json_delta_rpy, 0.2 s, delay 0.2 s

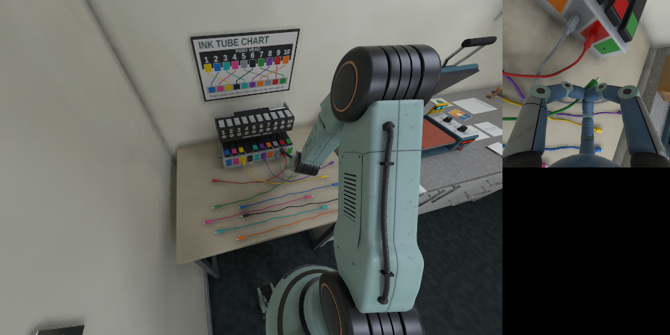R 510 -150 914, 60 -26 -75, 0 -95 33, 1, tips 0 -10 133, 4 2 131, -7 7 132. Base. Head -14 52. Camera 43 191 1556, 60 -15 -78, -25 -97 0

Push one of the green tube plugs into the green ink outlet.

{"arm": {"position": {"x": 11.0, "y": -4.3, "z": -4.3}, "rotation": {"roll": 0.2, "pitch": -0.4, "yaw": 7.0}, "thumb": {"thumb_x": 0.0, "thumb_y": 0.4, "thumb_z": -0.9}, "index": {"index_x": -3.2, "index_y": -2.0, "index_z": -2.0}, "middle": {"middle_x": 3.2, "middle_y": -1.7, "middle_z": -2.0}}}
